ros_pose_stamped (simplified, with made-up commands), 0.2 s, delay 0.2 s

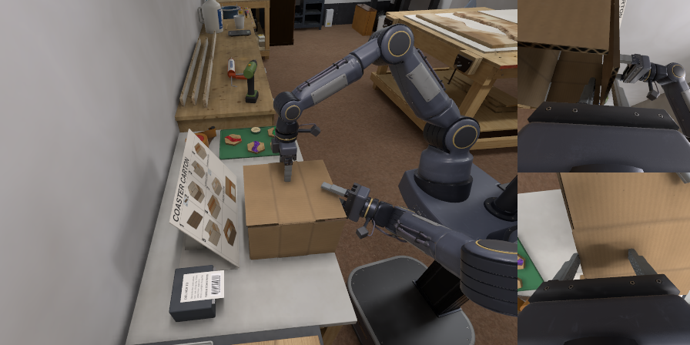R 556 -308 1017, 0 4 -100, 17 98 4, 90. L 467 -187 1005, 67 -74 0, 0 0 100, 30. Base. Camera 787 296 1591, -17 -72 -68, -97 25 -3
right_pose: {position: {x: 0.5564, y: -0.3077, z: 1.0173}, orientation: {x: -0.085, y: -0.996, z: -0.019, w: 0.000}}
right_gripper: {position: 0.0905}
left_pose: {position: {x: 0.4670, y: -0.1867, z: 1.0054}, orientation: {x: 0.659, y: 0.257, z: 0.253, w: 0.660}}
left_gripper: {position: 0.0299}
base: {forward: 0.0000, left: 0.0000, turn_left: 0.000}

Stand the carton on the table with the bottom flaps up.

right_pose: {position: {x: 0.5567, y: -0.3076, z: 1.0166}, orientation: {x: -0.085, y: -0.996, z: -0.017, w: 0.000}}
right_gripper: {position: 0.0900}
left_pose: {position: {x: 0.4678, y: -0.1863, z: 1.0055}, orientation: {x: 0.659, y: 0.257, z: 0.253, w: 0.660}}
left_gripper: {position: 0.0000}
